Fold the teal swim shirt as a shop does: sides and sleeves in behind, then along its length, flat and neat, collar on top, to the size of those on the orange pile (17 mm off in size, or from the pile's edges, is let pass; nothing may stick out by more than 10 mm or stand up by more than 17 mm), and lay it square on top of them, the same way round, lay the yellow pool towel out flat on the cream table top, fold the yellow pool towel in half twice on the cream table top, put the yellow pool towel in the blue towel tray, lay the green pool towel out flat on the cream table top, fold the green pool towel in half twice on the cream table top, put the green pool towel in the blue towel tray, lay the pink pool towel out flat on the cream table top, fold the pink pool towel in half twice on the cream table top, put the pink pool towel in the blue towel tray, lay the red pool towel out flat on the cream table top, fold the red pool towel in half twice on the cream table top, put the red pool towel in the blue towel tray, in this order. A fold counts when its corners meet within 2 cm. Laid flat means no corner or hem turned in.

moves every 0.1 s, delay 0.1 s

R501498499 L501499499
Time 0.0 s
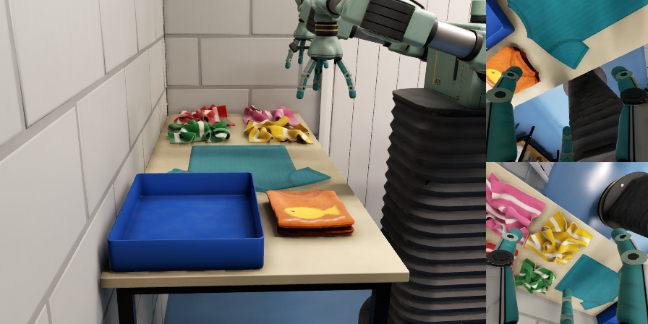C518 R555557722500600500509500400142t500418647i571541647m429541647e560514654 L552560592500600500491500600142t500582647i571459647m429459647e574508526

B500496500
B500486499
B500473497
B500461496
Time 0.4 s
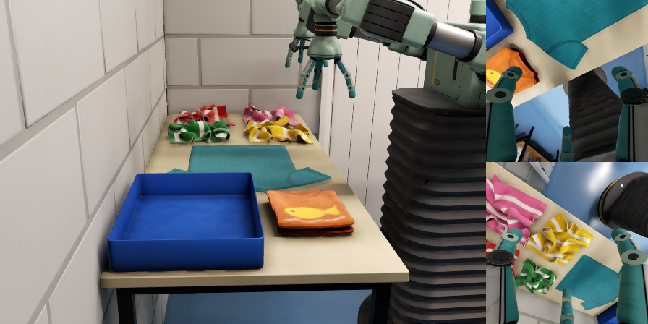C518 R555556724500600501508501400142t500418647i571541647m429541647e560514657 L551560595500600501491499600142t500582647i571459647m429459647e573508529

B500452495
B500446495
B500443495
B499445495
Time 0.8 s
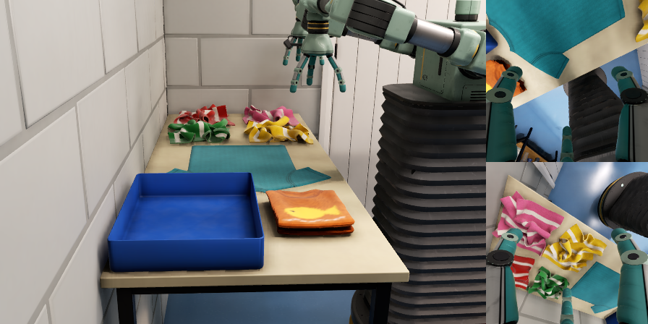C518 R555557749500600500507500400142t500418647i571541647m429541647e559514678 L549560619500600500493500600142t500582647i571459647m429459647e571508549

B499451495
B500461496
B500472498
B500485499
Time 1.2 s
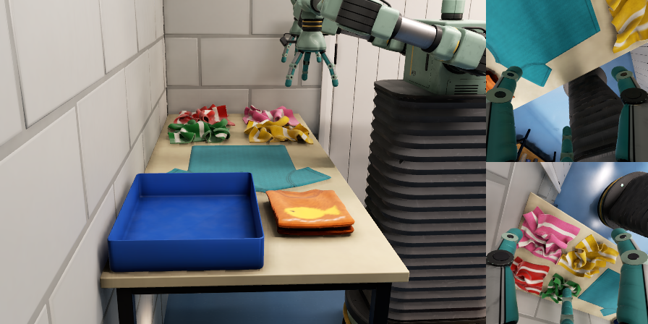C518 R555557770500600499506499400142t500418647i571541647m429541647e559514699 L548559641500600499494501600142t500582647i571459647m429459647e569508571

hold
R502497496
hold
hold
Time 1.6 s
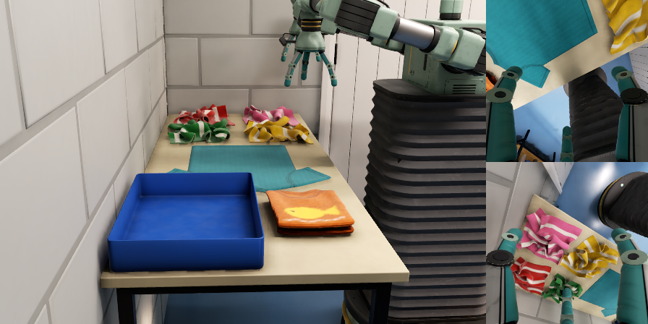C518 R555556770500600500506500400142t500418647i571541647m429541647e559514703 L548560641500600500494500600142t500582647i571459647m429459647e568508574

hold
hold
hold
hold
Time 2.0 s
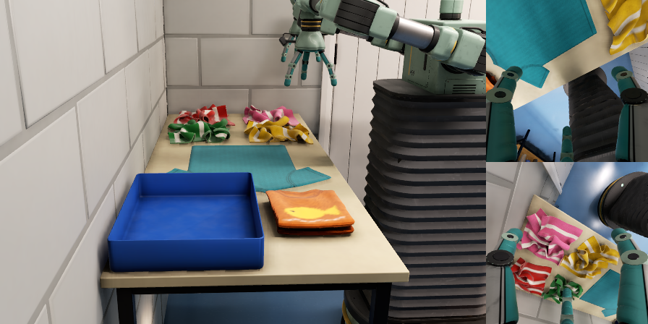C518 R555557772500600500506500400142t500418647i571541647m429541647e559514704 L548560642500600500494500600142t500582647i571459647m429459647e568508575

Lt500499500i499501500m501500500
L502500497500497500500t500491500i492505500m508505500
L502502497500495500500t500488500i490506500m510506500
L502503495500492500500t500489500i490506500m510506500
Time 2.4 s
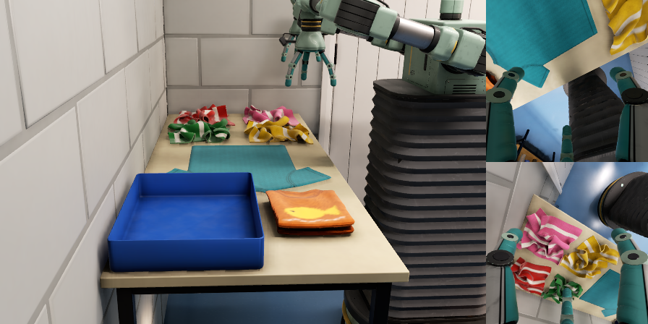C518 R555557771500600500506500400142t500418647i571541647m429541647e559514703 L548560642500600500493500600138t500577647i566462647m434462647e568508575

L502504494500490500500t500492500i491505500m509505500
L502505492500489500500t500494500i490505500m510506500
L502506491500487500500t500495500i490505500m510506500
L502506490500486500500t500495500i490505500m510505500
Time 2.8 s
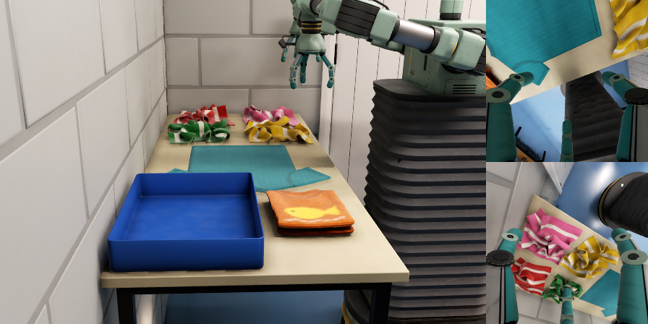C518 R555557772500600500506500400142t500418647i571541647m429541647e559514704 L548562640500600500482500598112t500566647i554468647m446469647e568509573

L503507490500485500500t500493500i490506500m510506500
L503508489500484500500t500492500i490506500m510506500
L503508488500482500500t500492500i490506500m510506500
L503509487500481500500t500492500i490506500m510506500
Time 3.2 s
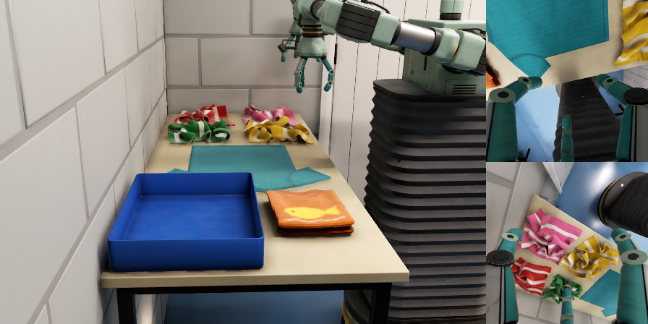C518 R555557771500600500506500400142t500418647i571541647m429541647e559514704 L549564637500600500466500594089t500558647i543475647m457475647e568512571

L503509487500480500500t500492500i490506500m510506500
L503510487500480500500t500491500i490506500m511506500
L502510486500479501500t500489500i490506500m510505500
L503510486500478501500t500488500i495503500m505503500
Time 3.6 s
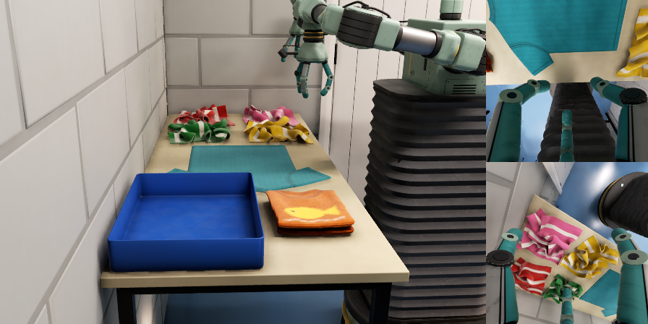C518 R555557771500600500506500400142t500418647i571541647m429541647e559514704 L549567633500600500446500584064t500548647i532482647m469482647e568515567

L503511486500477500500t500488500i496502500m503502500
L503511485500477500500t500494499i498501499m502501499
L503511485500477500500t500491497i487508495m513508495
L503512485500476500500t500496500i499501500m501500500
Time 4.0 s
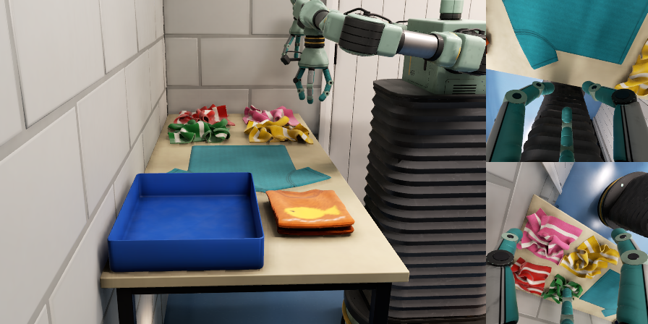C518 R555557771500600500506500400142t500418647i571541647m429541647e559514704 L550571629500600500427500569049t500535647i526484647m473485647e569519562

L503512485500475500500t500492498i492505497m508505497e503519486
L503512484500475500500t500483495i484509492m516509492e503520487
L503512484500475500500t500500501i505497501m496498501
L503512484500475500500
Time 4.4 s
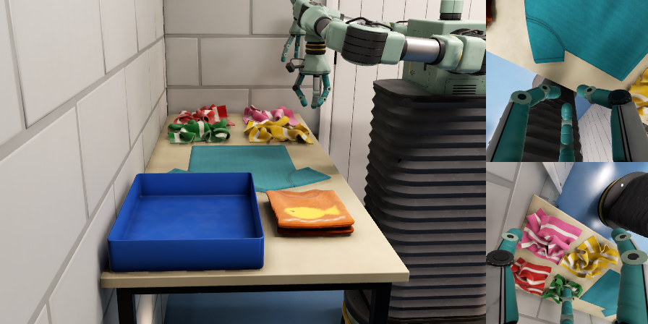C518 R555557771500600500506500400142t500418647i571541647m429541647e559514704 L550575624500600500411500546020t500522643i514492641m486492641e570524558

L504512484500475500500
L504512484500475500500m493496502
L504512484500475500500i502499501
L503512484500475500500
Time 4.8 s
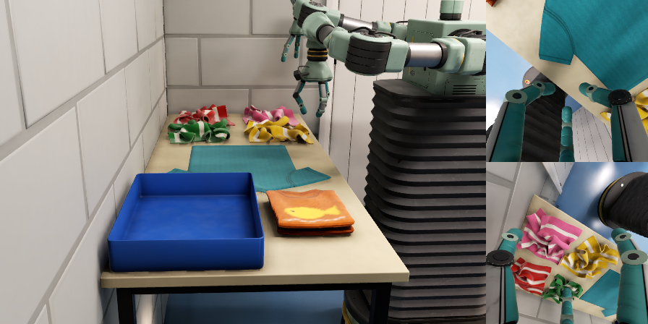C518 R555557771500600500506500400142t500418647i571541647m429541647e559514704 L551579619500600500402500520044t500530647i526485646m475485646e572530553

L503513485500475500500
L503512485499475500500
L503512485499476500500
R501499500 L503511485500476500500
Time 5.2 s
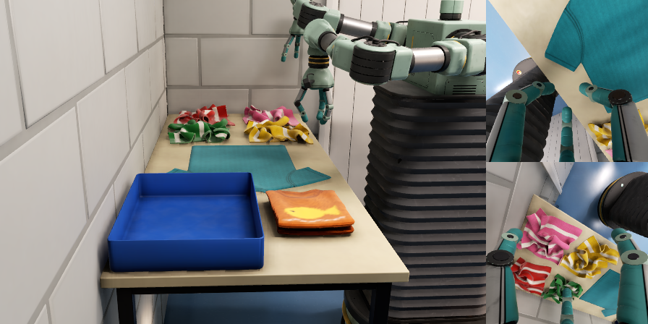C518 R555557771500600500506500400142t500418647i571541647m429541647e559514704 L551584615500600500400500493045t500530647i526485647m474485646e574534549

L503512485500477500500
L503511486500477500500
L503511486500478500500
L503510487500478500500
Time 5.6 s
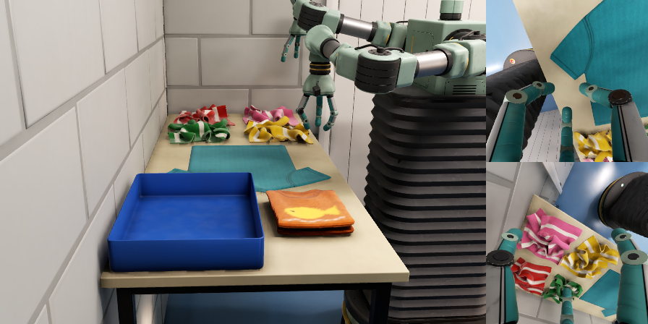C518 R555557771500600500506500400142t500418647i571541647m429541647e559514704 L552588610500600500405500468045t500530647i526485647m474485646e576539545

L503510487500479500500
L502509488500480501500
L502509489500481500500
L502508489500482500500
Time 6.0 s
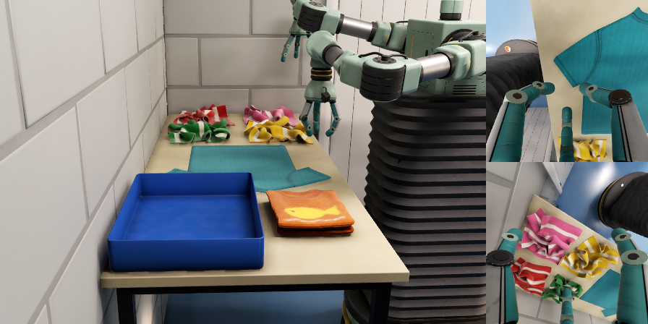C518 R555557771500600500506500400142t500418647i571541647m429541647e559514704 L552591606500600500415500447045t500530647i526485647m474485646e578543542

L503508489500483500500
L503507490500484500500
L502507491500485501500
L502506492499487500500
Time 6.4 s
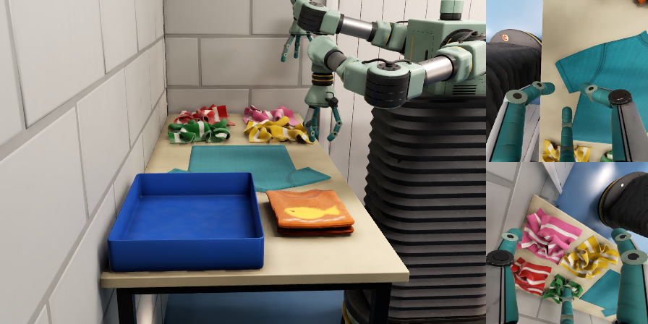C518 R555557771500600500506500400142t500418647i571541647m429541647e559514704 L553594603500600500427500432045t500530647i526485647m474485646e581546540

L502506492499488500500
L502504493500490500500
L502504494500491500500
L502502497500494500500
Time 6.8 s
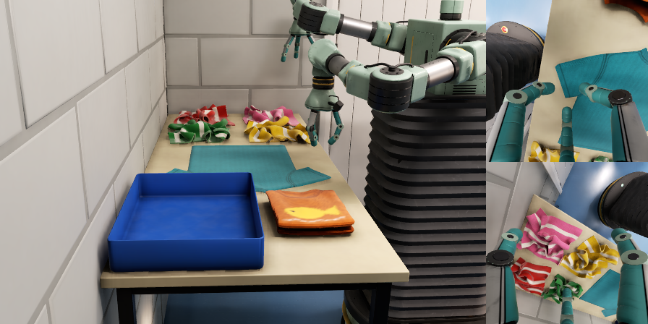C518 R555557771500600500506500400142t500418647i571541647m429541647e559514704 L553596600500600500436500423045t500530647i526485647m474485646e582548538

hold
L501499499
hold
hold
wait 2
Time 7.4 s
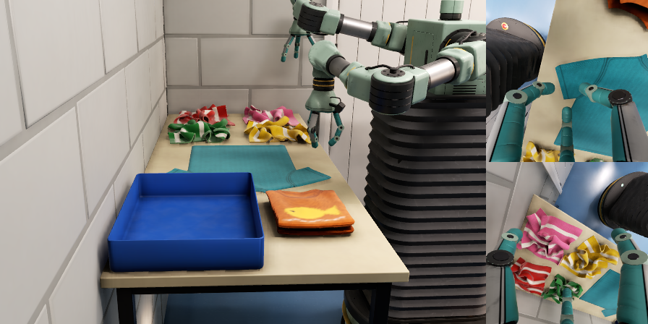C518 R555557771500600500506500400142t500418647i571541647m429541647e559514704 L553597600500600500439500420045t500530647i526485647m474485646e583549537

L502498500
hold
hold
L501498500
L501498500
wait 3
R503499501501501499500
R505499503502501498500
R508499506503502496500
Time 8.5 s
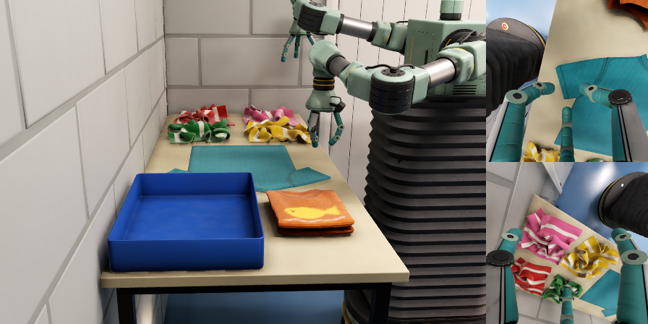C518 R555557771500600500505500400142t500418647i571541647m429541647e559514704 L553596600500600500439500420045t500530647i526485647m474485646e583549537

R512498509505504495500
R515497512507505493500
R519497514509506491500
R522495516510507489500
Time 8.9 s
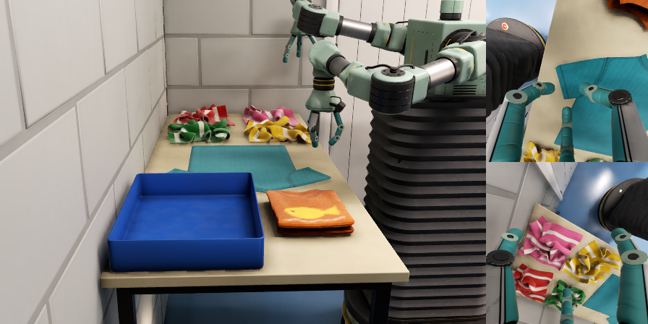C518 R558557774506600505502504400142t500418647i571541647m429541647e558517704 L553596600500600500439500420045t500530647i526485647m474485646e583549537

R524494517512508487500e496529507
R527490519514510485500
R528488519517510483500
R529484518519511482500
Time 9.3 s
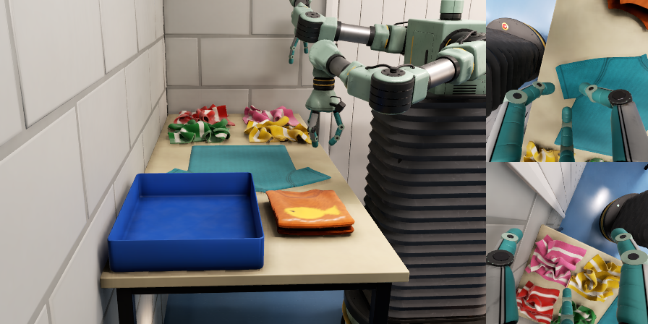C518 R565555780520597516495517402142t500418647i571541647m429541647e557524706 L553596600500600500439500420045t500530647i526485647m474485646e583549537

R530480517521511480500
R529475515523512479500e501543509
R528471512526512478500e503549509
R525467508529512477500e505552509
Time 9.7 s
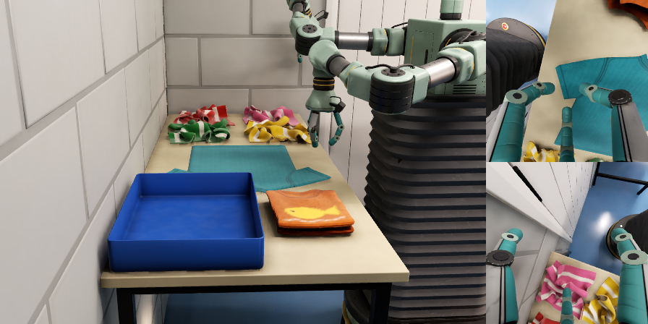C518 R575549786542585532489539409142t500418647i571541647m429541647e557535708 L553596600500600500439500420045t500530647i526485647m474485646e583549537

R520463502531511476500e508554509
R515459496533510475500
R508457489535509474500
R501456481538508473500e517556510
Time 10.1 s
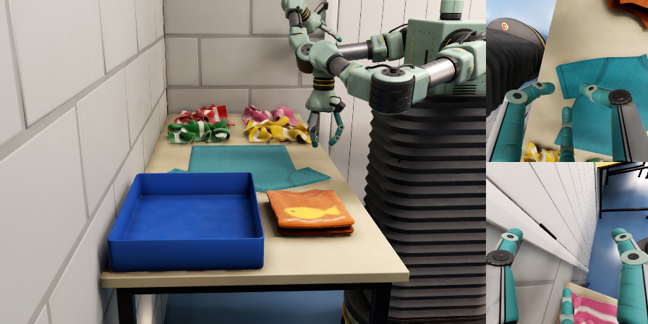C518 R583538788566558548493569428142t500418647i571541647m429541647e559551711 L553596600500600500439500420045t500530647i526485647m474485646e583549537

R493458472540506473500e522560511
R484461462542503472500e526561512
R476468453544500472500e530561511
R468476443546497472500e535560511
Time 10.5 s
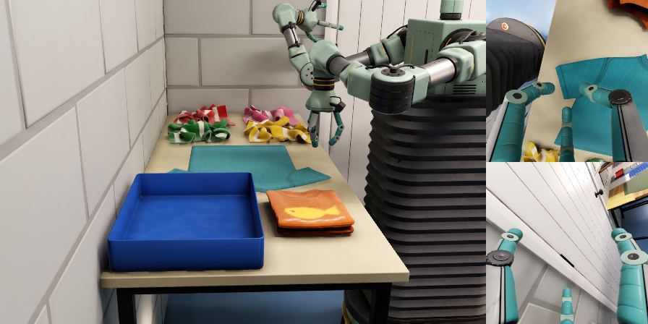C518 R582523781580512558513592463142t500418647i571541647m429541647e565570714 L553597600500600500439500420045t500530647i526485647m474485646e583549537

R462487433547494471500e539558512
R457495424547493468500e544555518
R454500418548496462500e549549531
R450506412551503454500e553539548
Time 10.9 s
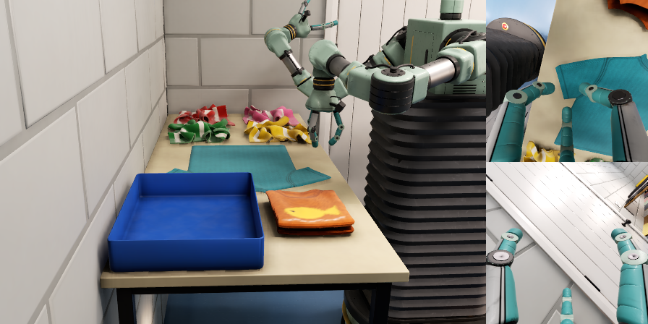C518 R570515761572457554544589512142t500418647i571541647m429541647e577589718 L553596600500600500439500420045t500530647i526485647m474485646e583549537

R444520406555511448500e557529562
R440536404559518448500e555516566
R441539412558522455500e542503559
R443533427554525464500e526492548
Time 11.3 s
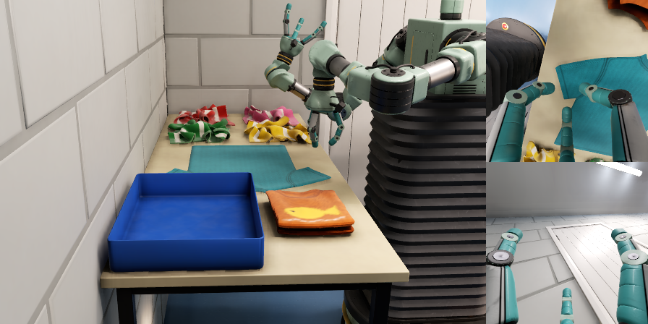C518 R551518731536407510581537545142t500418647i571541647m429541647e594600734 L553596600500600500439500420045t500530647i526485647m474485646e583549537

R443526444549527471500e514485539
R440525460545529475500e507482533
R441528464544526479500e501479528
R459527450543513486500e490478518
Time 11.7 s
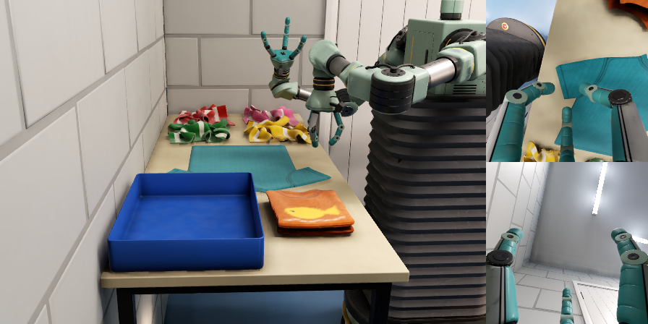C518 R532528708496412453595482526142t500418647i571541647m429541647e601597748 L553596600500600500439500420045t500530647i526485647m474485646e583549537

R486523429540494493500e478477505
R513521412538478498500e468477494
R529524406537470499500e464475488
R536530411539468498500e462474485 Le500505501
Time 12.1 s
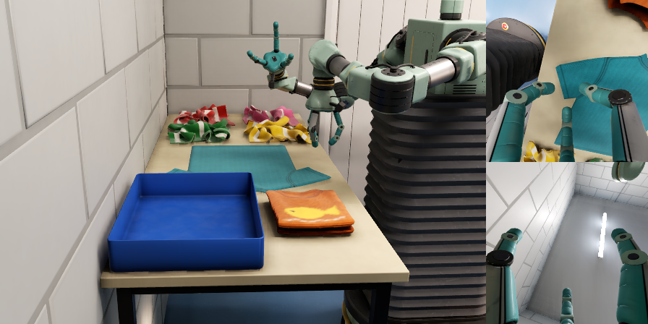C518 R523539688487441420592463512142t500418647i571541647m429541647e597591751 L553596600500600499439500420045t500530647i526485647m474485646e583549537

R538536421541469496500e463472485
R537541434543472495500e463470484
R533545446545476494500e465469484
R528547458547481494500e467468484
